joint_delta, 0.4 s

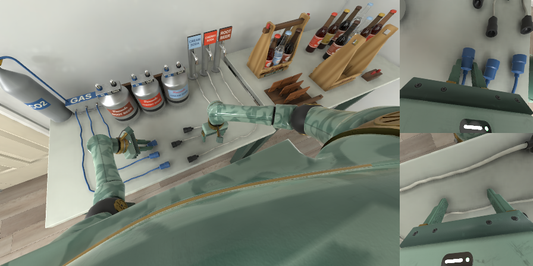R joints 34 37 -67 88 70 -85 75, 377 -217 14, -1 2 -100, 3 100 2, 92. L joints 23 -10 18 60 57 -100 106, 454 98 21, 6 -67 -74, -100 -7 -2, 23. Torso joints 414. Base. Camera 101 -25 691, 42 -18 -89, -39 -92 0

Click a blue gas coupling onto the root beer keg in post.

R516495556449640491598450 L466511392693509395502477 B500500500
